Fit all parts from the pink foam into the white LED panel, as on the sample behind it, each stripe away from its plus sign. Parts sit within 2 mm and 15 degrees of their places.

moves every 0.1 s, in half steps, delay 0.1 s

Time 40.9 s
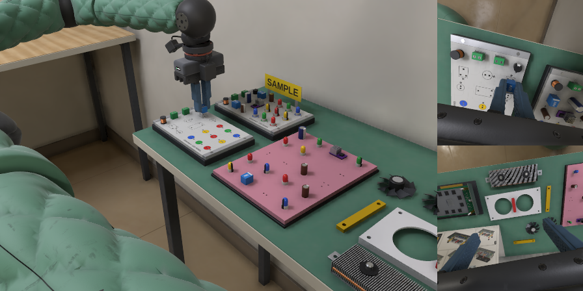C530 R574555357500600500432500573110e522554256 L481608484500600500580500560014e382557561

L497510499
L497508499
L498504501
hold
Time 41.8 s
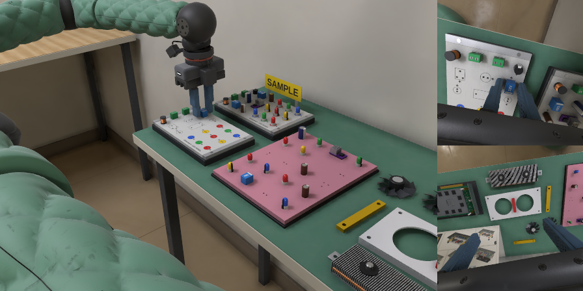C530 R574555357500600500432500573110e522554256 L481611484500600500580500560028e382559561

L497476499
L497462499
L503466496
L512476492500500500509
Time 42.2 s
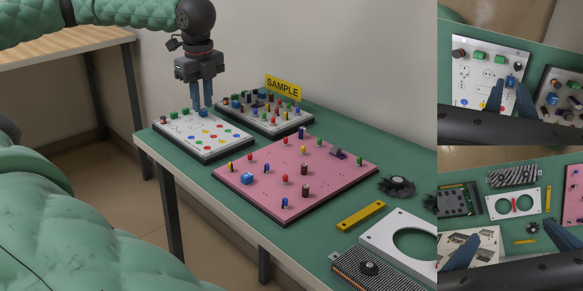C530 R574555357500600500432500573110e522554256 L482606484500600500580500560023e382557561

L528484484
L545488474e558490477
L568488461
L586488452
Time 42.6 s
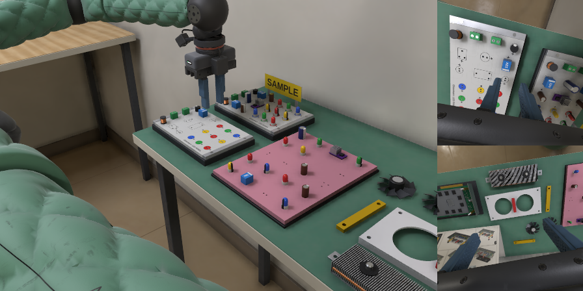C530 R574555357500600500432500573110e522553255 L490603479499600500580501560032e389555558

L600494446
L608498442
L609502439e608502429
L609506439e603498424
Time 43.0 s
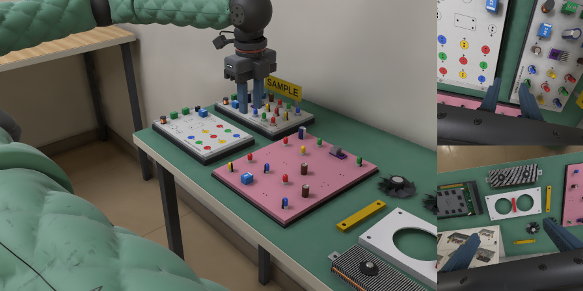C530 R574555357500600500432500573110e522552255 L513602467499600500580501560032e411554547

L595508448501500497500e591506426
Re506504508 L582510454e578512432
L558510468
L536508483
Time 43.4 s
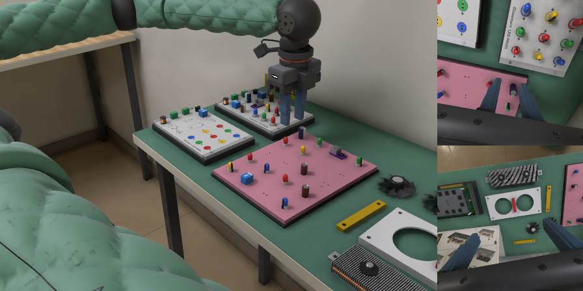C530 R574555357500600500432500573110e522552255 L533605456499600500580501560032e430554532

L517498494
hold
L497496499
hold
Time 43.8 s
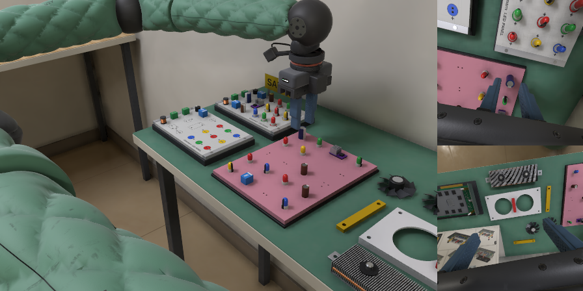C530 R574555357500600500432500573110e522553256 L537606454500600500580500560032e434555528

L497500499
L498512501
L498524501
L497524499
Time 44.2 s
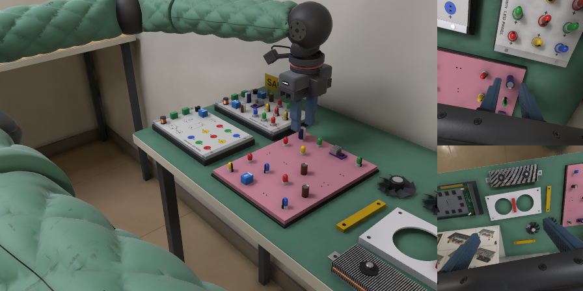C530 R574555357500600500432500573110e522553255 L537608454500600500580500560032e434556528

L497518499
L498510501
L498506501499500498468
hold
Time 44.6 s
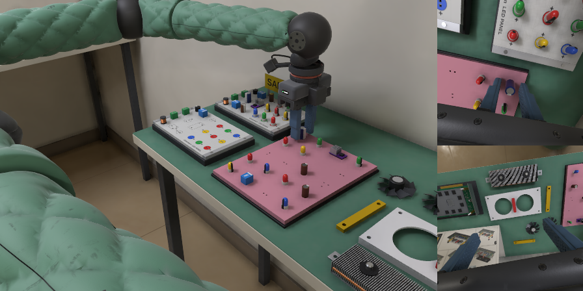C530 R574555357500600500432500573110e522553256 L537612454500600500580500560032e434558528

L497498499500500500500
hold
L497494499
L496480502
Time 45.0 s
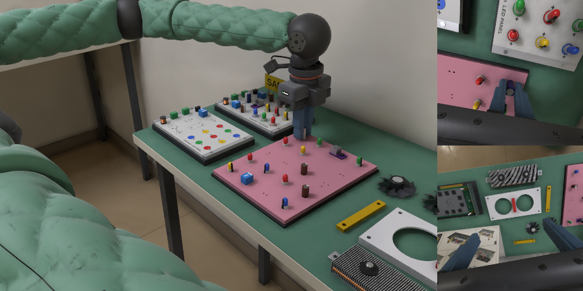C530 R574555357500600500432500573110e522553256 L537612454500600500580500560014e434559528

L496464502
L492452502500504500500e506474495
L484450503500510500500
L468462511500520500500
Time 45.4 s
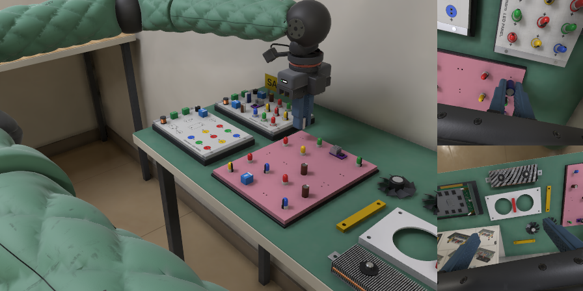C530 R574555357500600500432500573110e522553256 L536605454500600500581500558014e434555529

L451474519500532500500
L432486526500546500500
L413490531500560500500
L401490534500566500500
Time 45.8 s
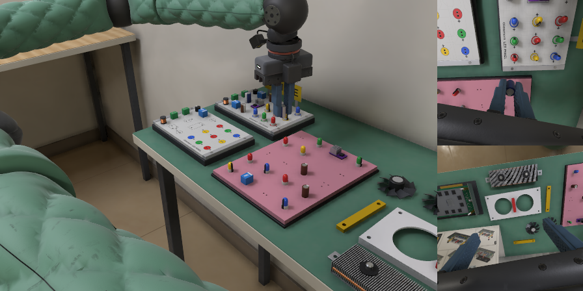C530 R574555357500600500432500573110e522553256 L524600459501600500595499532014e426552536

L394492537501572502500e426504555
L391496536499576503500e423502552
L389498537499576503500
L390502539501574502500
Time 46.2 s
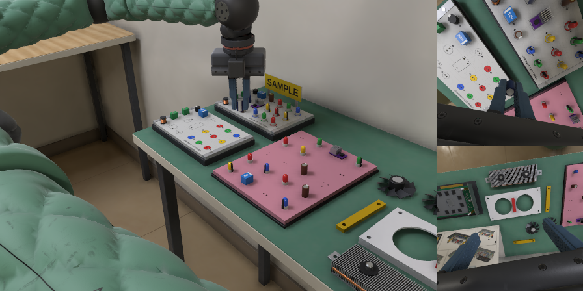C530 R574555357500600500432500573110e522553255 L501600467501600500597499477014e408553549

L392504538500574500500
L404504535498566501500
L416504529499556503500e430504529
L441504519501540502500e453500518
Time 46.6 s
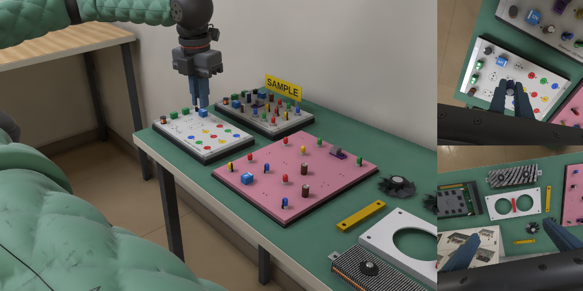C530 R574555357500600500432500573110e522553255 L479601475501600499572499431014e387555559

Re509506509 L464502513501526502500e473506508
L481498507
L492498502500504500500
hold
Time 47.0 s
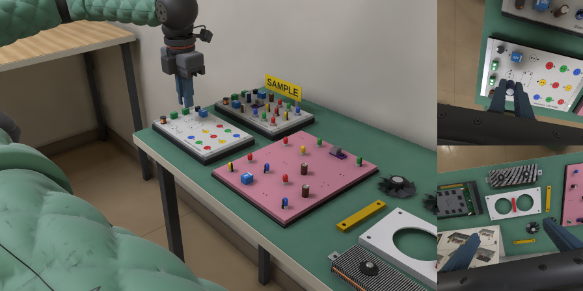C530 R574555357500600500432500573110e522553255 L472601477500600500560500420014e379555562

hold
L500512500
L501526502
L498528501
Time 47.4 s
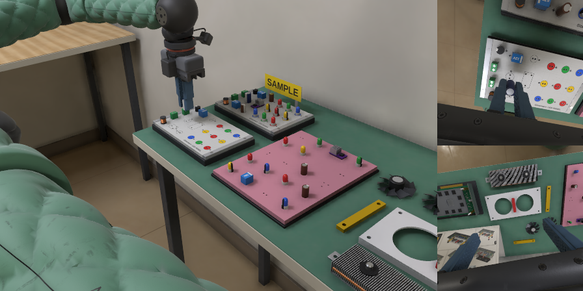C530 R574555357500600500432500573110e522553255 L473605478500600500560500420014e379557562

L498522501
L497516499
L497512499
L497510499
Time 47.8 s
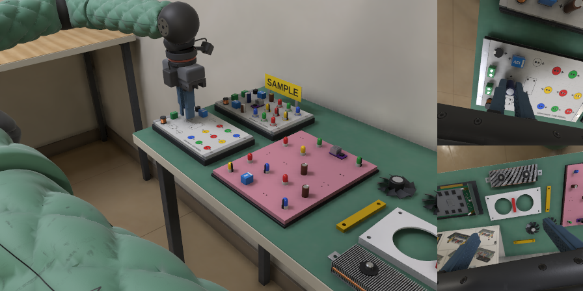C530 R574555357500600500432500573110e522553255 L473609478500600500560500420014e379559562

L496510502
L496510502
L498510501
hold
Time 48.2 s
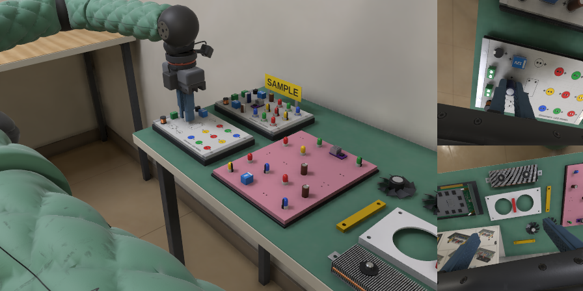C530 R574555357500600500432500573110e522553255 L472610478500600500560500420015e379560562

hold
L498500501499500498514
L498498501499500498509
L498496501
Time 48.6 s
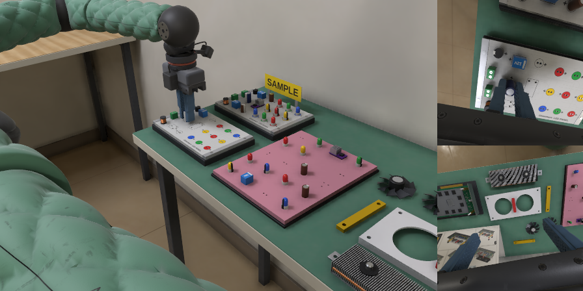C530 R574555357500600500432500573110e522553256 L472611478500600499560500420027e379560562

L497490499
L497470499
L497454499
L501464493
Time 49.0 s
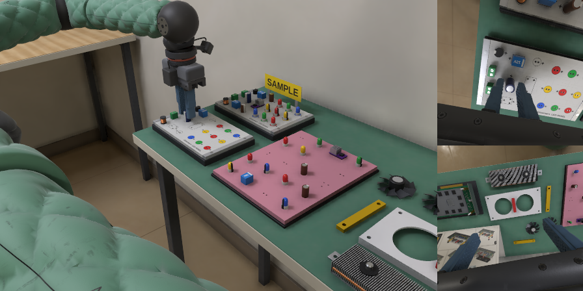C530 R574555357500600500432500573110e522553255 L472607478500600499560499420023e379559562

L505482487500500500508
L511492472
L521492455
L533492434e577492470
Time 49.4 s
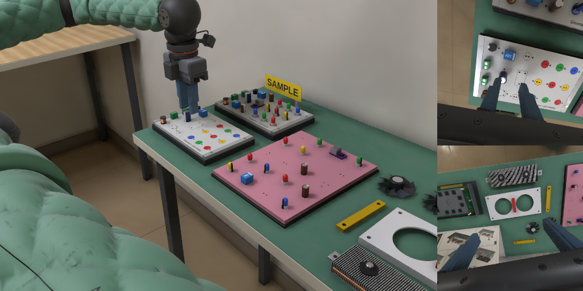C530 R574555357500600500432500573110e522553255 L475603473500600499560499420031e382557561

L540490417
L547492402
L548496397
L550498392
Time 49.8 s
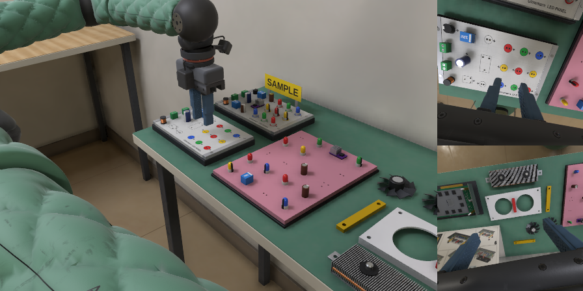C530 R574555357500600500432500573110e522552255 L485602454500600500560500420031e401555553

L549500394
L548504397e599498424
L549508394e594502422
Re505504506 L544508406
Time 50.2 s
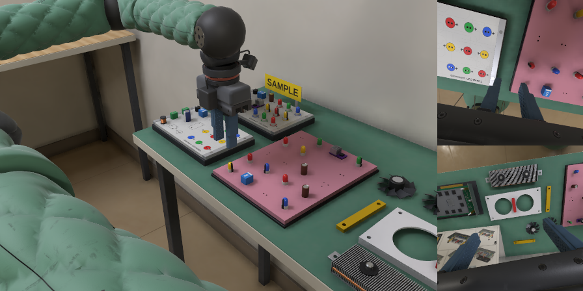C530 R574555357500600500432500573110e522553256 L496603431500600500560500420031e424555538

L536508423
L524506444
L513504467
L507500486
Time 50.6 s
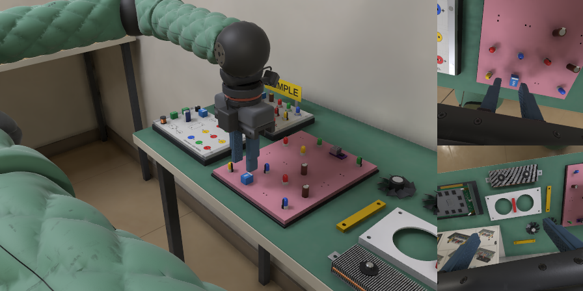C530 R574555357500600500432500573110e522553256 L504605415500600500560500420031e438556524

hold
hold
hold
L496510500502498499500
L496524500
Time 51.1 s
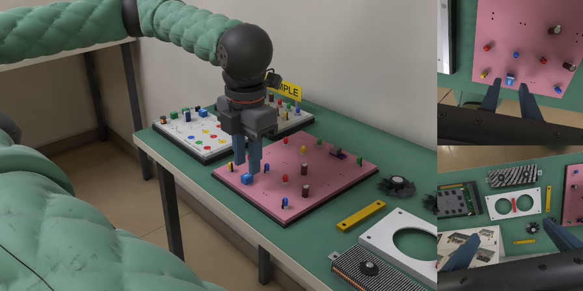C530 R574555357500600500432500573110e522553256 L505606414500600499560500420031e439556522

L498526501
L498518501
L498510501
L497506499500500500469
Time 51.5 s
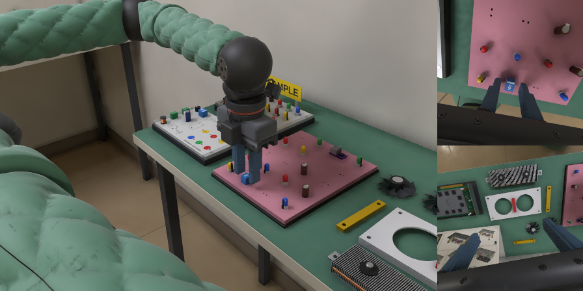C530 R574555357500600500432500573110e522553256 L504611414500600500560500420031e439559522

hold
hold
hold
L498494501
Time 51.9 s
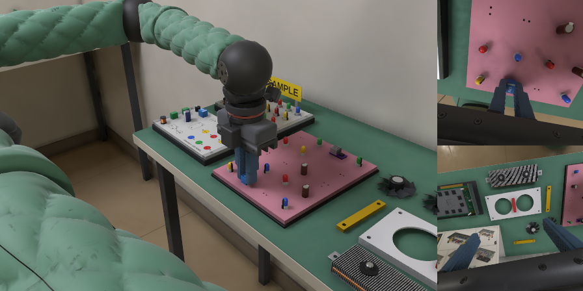C530 R574555357500600500432500573110e522553256 L504612414500600500560500420014e439559522

L498480501
L496464502
L494456505500496500500
L488454512500490500500
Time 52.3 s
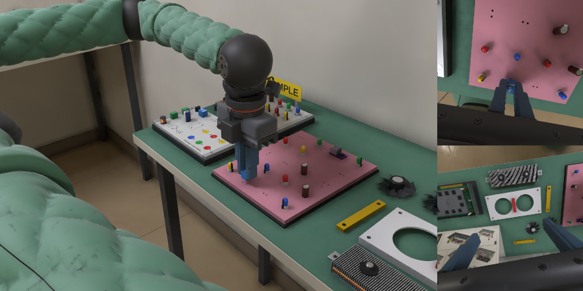C530 R574555357500600500432500573110e522553256 L504609414500600500560500420014e439557522

L479462526500480500500
L468476540500470500500
L456484556500454500500
L445488575500440500500
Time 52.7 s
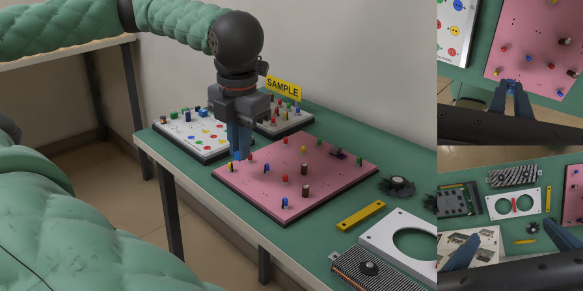C530 R574555357500600500432500573110e522553256 L500601420500600500571500430014e435554527

L437490586500432500500e425498567
L431494593500426500500e414496570
L429496593501424502500
L433498592501426502500
